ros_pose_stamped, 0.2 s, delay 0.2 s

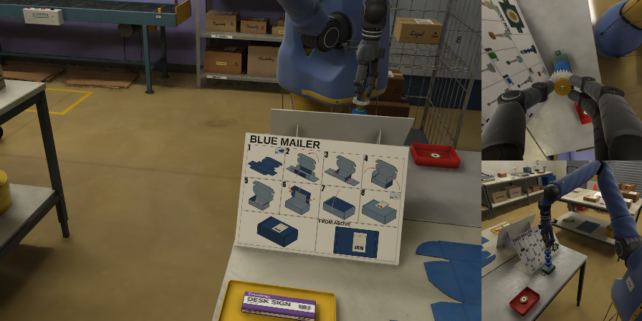R 522 -468 1022, 0 0 -100, -40 92 0, 24, tips 0 -24 177, 15 22 178, -15 22 179. Base. Camera 1490 -1672 1529, -72 52 -47, 58 82 2
pose: {position: {x: 0.5224, y: -0.4678, z: 1.0217}, orientation: {x: 0.206, y: -0.979, z: -0.002, w: 0.002}}
gripper: {position: 0.0239}
thumb: {thumb_x: 0.0000, thumb_y: -0.0244, thumb_z: 0.1774}
index: {index_x: 0.0152, index_y: 0.0219, index_z: 0.1783}
middle: {middle_x: -0.0152, middle_y: 0.0222, middle_z: 0.1785}
base: {forward: 0.0000, left: 0.0000, turn_left: 0.000}

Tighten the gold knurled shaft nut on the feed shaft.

pose: {position: {x: 0.5222, y: -0.4680, z: 1.0212}, orientation: {x: 0.200, y: -0.980, z: -0.003, w: 0.002}}
gripper: {position: 0.0048}
thumb: {thumb_x: 0.0000, thumb_y: 0.0035, thumb_z: 0.1637}
index: {index_x: 0.0152, index_y: 0.0041, index_z: 0.1699}
middle: {middle_x: -0.0152, middle_y: 0.0019, middle_z: 0.1699}
base: {forward: -0.0002, left: 0.0001, turn_left: 0.000}
